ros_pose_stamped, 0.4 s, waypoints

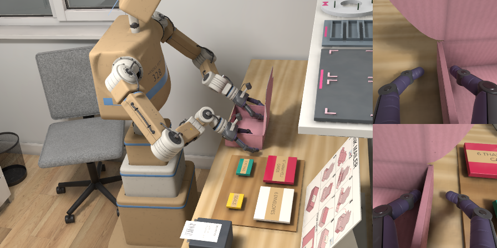R 500 -196 25, 83 -1 -56, -3 -100 -2, 39, tips 0 -31 146, 0 25 146. L 523 42 28, 82 -15 -55, -17 -99 3, 41, tips 0 32 146, 0 -25 147. Base. Camera 605 -1792 1140, -19 83 -53, 98 16 -11
right_pose: {position: {x: 0.4996, y: -0.1959, z: 0.0254}, orientation: {x: -0.884, y: 0.018, z: -0.467, w: 0.002}}
right_gripper: {position: 0.0395}
right_thumb: {thumb_x: 0.0000, thumb_y: -0.0307, thumb_z: 0.1458}
right_index: {index_x: 0.0000, index_y: 0.0253, index_z: 0.1463}
left_pose: {position: {x: 0.5232, y: 0.0417, z: 0.0284}, orientation: {x: 0.878, y: -0.067, z: 0.471, w: 0.051}}
left_gripper: {position: 0.0407}
left_thumb: {thumb_x: 0.0000, thumb_y: 0.0322, thumb_z: 0.1461}
left_index: {index_x: 0.0000, index_y: -0.0252, index_z: 0.1466}
base: {forward: 0.0000, left: 0.0000, turn_left: 0.000}

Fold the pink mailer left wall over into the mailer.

right_pose: {position: {x: 0.4996, y: -0.1955, z: 0.0563}, orientation: {x: -0.884, y: 0.018, z: -0.468, w: 0.001}}
right_gripper: {position: 0.0364}
right_thumb: {thumb_x: 0.0000, thumb_y: -0.0261, thumb_z: 0.1460}
right_index: {index_x: 0.0000, index_y: 0.0262, index_z: 0.1464}
left_pose: {position: {x: 0.5231, y: 0.0423, z: 0.0589}, orientation: {x: 0.878, y: -0.066, z: 0.471, w: 0.050}}
left_gripper: {position: 0.0366}
left_thumb: {thumb_x: 0.0000, thumb_y: 0.0269, thumb_z: 0.1459}
left_index: {index_x: 0.0000, index_y: -0.0254, index_z: 0.1470}
base: {forward: 0.0001, left: -0.0002, turn_left: 0.001}
